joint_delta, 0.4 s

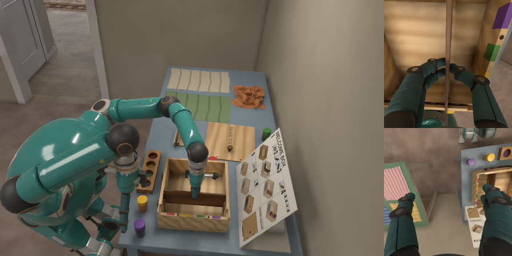R joints 24 145 33 72 140 -116 -68, 407 -336 387, 0 0 -100, 0 100 0, 126, tips 0 -75 146, 12 74 147, -12 74 147. L joints 139 30 -88 67 -69 91 -21, 554 -51 107, 0 3 -100, 6 -100 -3, 0, tips 0 9 144, 12 -9 146, -12 -8 146. Torso joints 328. Base. Camera 617 -838 1090, -9 77 -63, 99 14 4

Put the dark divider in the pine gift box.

L486501473523499461509499t500472482i500524487m500524486 B500500500
